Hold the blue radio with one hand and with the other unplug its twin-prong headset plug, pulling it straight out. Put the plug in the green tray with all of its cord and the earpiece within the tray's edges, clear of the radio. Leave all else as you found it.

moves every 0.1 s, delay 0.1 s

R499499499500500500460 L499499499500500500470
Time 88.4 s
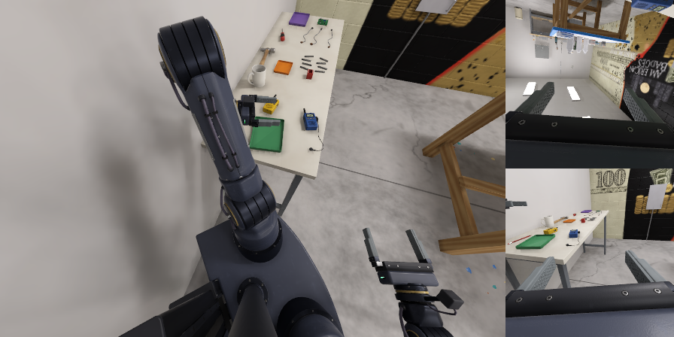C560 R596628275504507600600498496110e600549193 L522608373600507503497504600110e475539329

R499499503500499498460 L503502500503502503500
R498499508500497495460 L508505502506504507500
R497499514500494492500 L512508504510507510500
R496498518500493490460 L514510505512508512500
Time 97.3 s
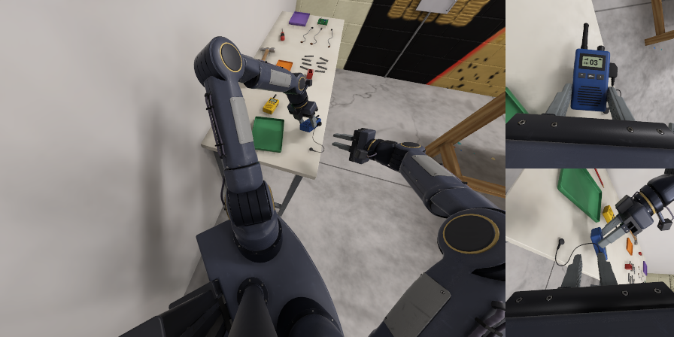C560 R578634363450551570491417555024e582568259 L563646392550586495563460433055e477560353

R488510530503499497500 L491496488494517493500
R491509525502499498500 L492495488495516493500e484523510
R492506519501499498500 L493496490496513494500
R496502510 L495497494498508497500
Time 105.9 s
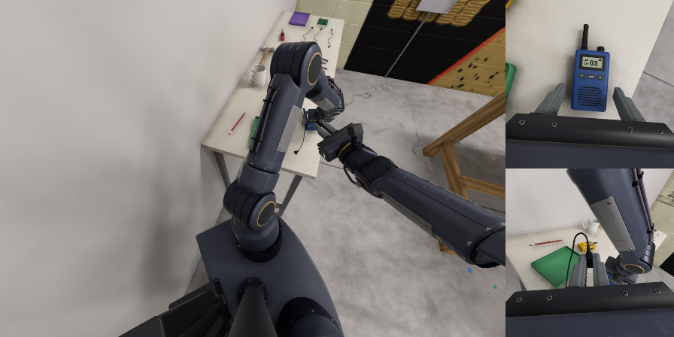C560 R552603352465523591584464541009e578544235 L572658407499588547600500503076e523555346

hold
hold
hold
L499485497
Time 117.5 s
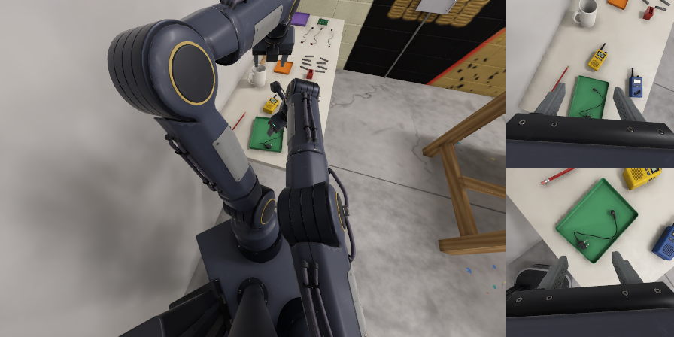C560 R523627368486592536578488562070e523569269 L514582399501585552600499500076e475530299

hold
hold
hold
hold
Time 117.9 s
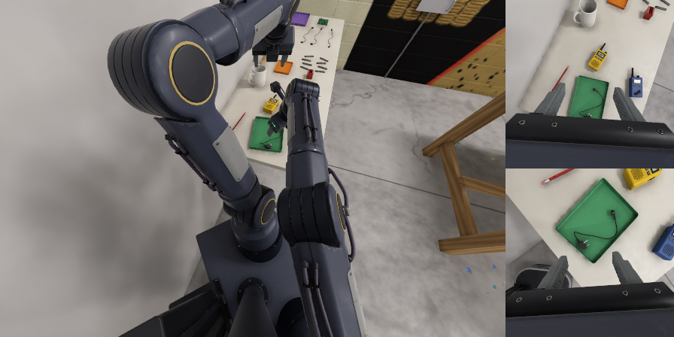C560 R523627368486592536578488562070e523569269 L514582399501585552600499500076e475530299

hold
hold
hold
hold
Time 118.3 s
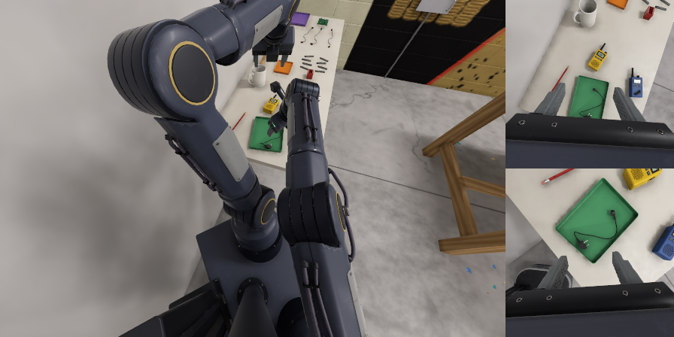C560 R523627368486592536578488562070e523569269 L514582399501585552600499500076e475530299

done
